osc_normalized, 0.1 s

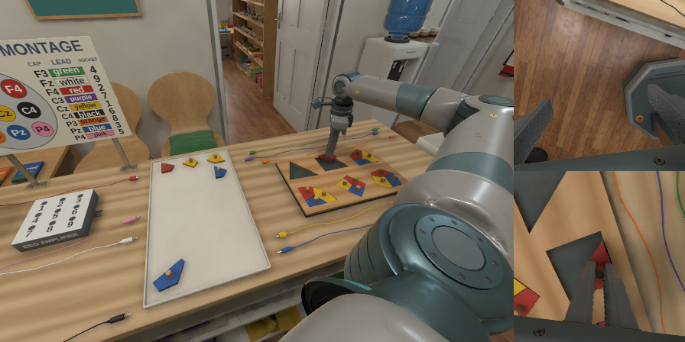R 402 -742 50, 0 0 -100, 55 -84 0, 12. L 390 409 228, 0 0 -100, 0 -100 0, 128. Base. Head -45 41. Camera 112 -61 555, 53 -53 -66, -71 -71 0

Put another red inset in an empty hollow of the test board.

[0.000, 0.000, -0.017, 0.000, 0.000, 0.000, 0.90, 0.000, 0.000, 0.000, 0.000, 0.000, 0.000, -1.00, 0.000, 0.000, 0.000, 0.000, 0.000]
